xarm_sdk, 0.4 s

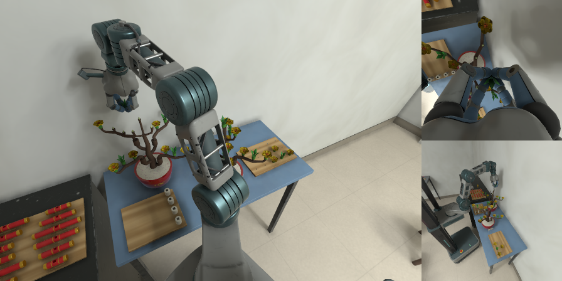R 647 -111 373, 30 1 -95, 22 -97 6, 8, tips 0 -13 157, 12 0 158, 0 14 157, -14 0 157. Base. Head -45 44. Camera -3 105 790, 51 -51 -69, -71 -71 0
arm.set_servo_cartesian([647.1, -110.8, 373.0, 176.2, -17.3, 14.0])
arm.set_gripper_position(44)
arm.move_thumb(0.0, -13.2, 156.9)
arm.move_index(12.0, 0.0, 157.6)
arm.move_middle(0.0, 14.2, 157.1)
arm.move_ring(-14.2, 0.0, 157.3)
base.move(0.0, 0.0, 0.0)
head.move(-45.1, 43.9)

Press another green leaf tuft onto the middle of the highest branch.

arm.set_servo_cartesian([674.8, -62.9, 350.8, 179.7, -3.0, 7.6])
arm.set_gripper_position(0)
arm.move_thumb(0.0, -5.3, 152.9)
arm.move_index(-0.5, 0.0, 150.8)
arm.move_middle(0.0, 2.4, 151.0)
arm.move_ring(-2.3, 0.0, 151.3)
